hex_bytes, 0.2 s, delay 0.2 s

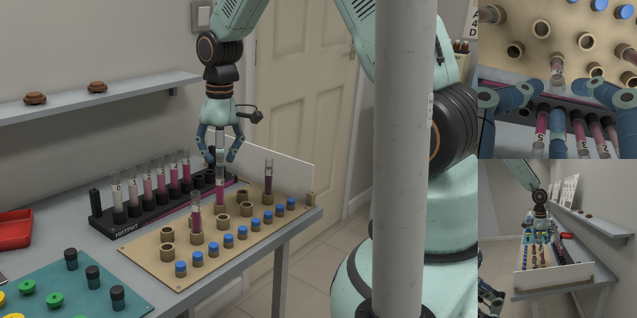R -39 403 925, 0 100 -1, -84 -1 -54, 34, tips 0 -25 146, 22 13 146, -21 12 146. Base. Camera 546, 0 40 92, 100 -1 0

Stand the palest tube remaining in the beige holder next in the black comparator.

80A800887800800800D8880082680D7E17E38018187F180D800800800
